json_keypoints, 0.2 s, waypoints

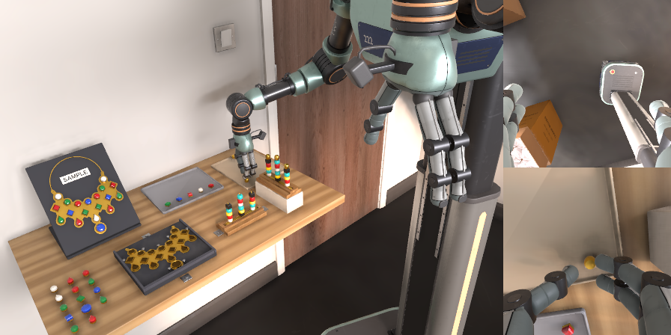R 348 -426 43, 0 0 -100, -19 98 0, 17, tips 0 -18 146, 12 16 147, -12 17 146. L 350 384 495, 0 0 -100, 0 -100 0, 126, tips 0 75 145, 12 -74 147, -12 -74 147. Base. Camera 630 745 739, -22 -84 -49, -95 29 -8
{"right": {"points": [347.7, -425.6, 162.7, 351.7, -443.9, 42.7, 344.5, -407.6, 42.7], "thumb": [0.0, -17.7, 145.8], "index": [11.5, 16.2, 146.9], "middle": [-11.5, 16.7, 146.5]}, "left": {"points": [349.9, 384.2, 615.3, 349.6, 311.1, 495.3, 349.5, 457.2, 495.3], "thumb": [0.0, 75.1, 145.4], "index": [11.5, -74.1, 146.5], "middle": [-11.5, -74.1, 146.5]}, "base": [0.0, 0.0, 0.000]}

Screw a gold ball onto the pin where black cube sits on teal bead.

{"right": {"points": [346.3, -425.8, 157.0, 350.1, -443.9, 37.0, 343.1, -407.9, 37.0], "thumb": [0.0, -17.6, 145.9], "index": [11.5, 15.3, 146.1], "middle": [-11.5, 16.9, 146.9]}, "left": {"points": [348.8, 383.8, 615.6, 348.7, 310.8, 495.6, 348.7, 456.9, 495.6]}}
